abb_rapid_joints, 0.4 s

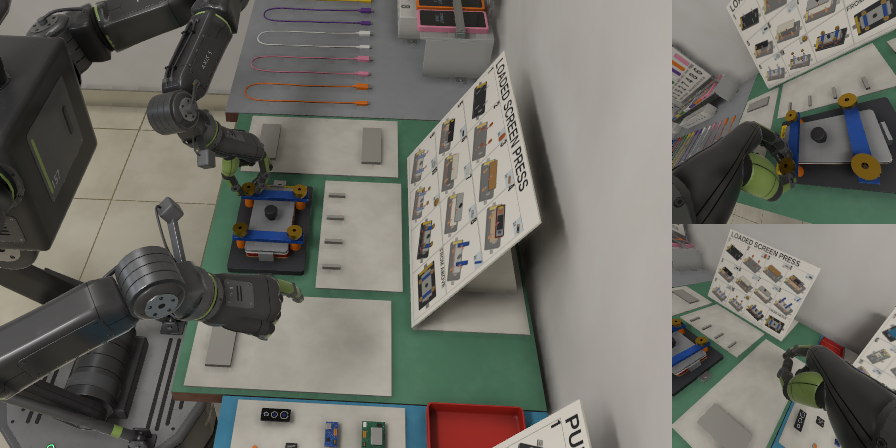R joints 115 77 -100 108 -78 61 -154, 467 -298 154, -6 32 -95, 98 19 0, 0, tips 32 78 94, 29 110 121, 5 40 64, -10 37 59, -22 37 54. L joints 108 18 -103 122 73 -100 131, 399 53 58, 0 1 -100, -88 -48 0, 17, tips 16 -31 124, 23 -62 125, 6 -64 125, -10 -40 59, -21 -40 53. Torso joints 296. Base. Camera 607 -860 934, -3 69 -73, 100 6 1
T_ROB_R: MoveAbsJ [115.0,77.1,-99.7,107.8,-77.8,61.1,-153.9], vmax, fine, tool0;
T_ROB_R: g_MoveTo 0.0;
T_ROB_R: Set_thumb [32.3,77.7,94.1];
T_ROB_R: Set_index [28.7,110.0,121.2];
T_ROB_R: Set_middle [5.5,40.2,64.1];
T_ROB_R: Set_ring [-10.0,37.4,59.1];
T_ROB_R: Set_little [-22.0,37.4,54.4];
T_ROB_L: MoveAbsJ [107.8,18.0,-102.6,122.4,73.0,-100.2,130.8], vmax, fine, tool0;
T_ROB_L: g_MoveTo 16.9;
T_ROB_L: Set_thumb [15.6,-31.1,124.1];
T_ROB_L: Set_index [23.4,-62.4,125.1];
T_ROB_L: Set_middle [6.1,-63.6,125.2];
T_ROB_L: Set_ring [-9.6,-40.2,58.8];
T_ROB_L: Set_little [-21.2,-39.8,53.4];
Set_torso [295.9];
Set_base [0.0,0.0,0.0];

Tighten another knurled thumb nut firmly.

T_ROB_R: Set_thumb [33.1,77.9,94.3];
T_ROB_R: Set_index [28.8,109.2,121.3];
T_ROB_R: Set_middle [5.5,40.2,64.3];
T_ROB_R: Set_ring [-10.1,37.3,59.0];
T_ROB_R: Set_little [-21.8,37.5,54.3];
T_ROB_L: MoveAbsJ [108.0,19.8,-102.8,124.8,70.3,-97.8,126.8], vmax, fine, tool0;
T_ROB_L: g_MoveTo 2.3;
T_ROB_L: Set_thumb [16.8,-50.0,117.9];
T_ROB_L: Set_index [21.9,-52.4,122.2];
T_ROB_L: Set_middle [5.9,-53.6,121.3];
T_ROB_L: Set_ring [-10.6,-41.9,56.4];
T_ROB_L: Set_little [-21.1,-40.6,52.2];
Set_base [0.1,0.1,0.0];
